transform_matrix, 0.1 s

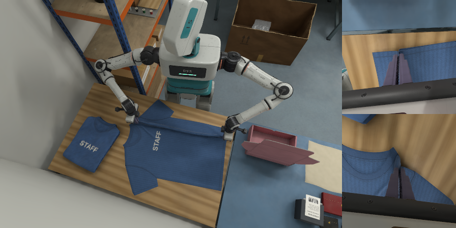R 323 -340 38, 0 0 -100, -100 6 0, 4. L 363 281 38, 0 0 -100, 100 -6 0, 4. Base. Camera 835 65 1397, -40 -11 -91, -14 99 -6
right matrix: -0.063 -0.998 -0.001 0.323 -0.998 0.063 -0.001 -0.340 0.001 0.001 -1.000 0.038; gripper: 0.004
left matrix: 0.055 0.998 -0.004 0.363 0.998 -0.055 -0.003 0.281 -0.003 -0.004 -1.000 0.038; gripper: 0.004
base: 0.000 0.000 0.000

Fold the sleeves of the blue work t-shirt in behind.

right matrix: -0.063 -0.998 -0.001 0.334 -0.998 0.063 -0.002 -0.341 0.002 0.001 -1.000 0.057; gripper: 0.002
left matrix: 0.056 0.998 -0.003 0.373 0.998 -0.056 -0.002 0.281 -0.002 -0.003 -1.000 0.058; gripper: 0.002
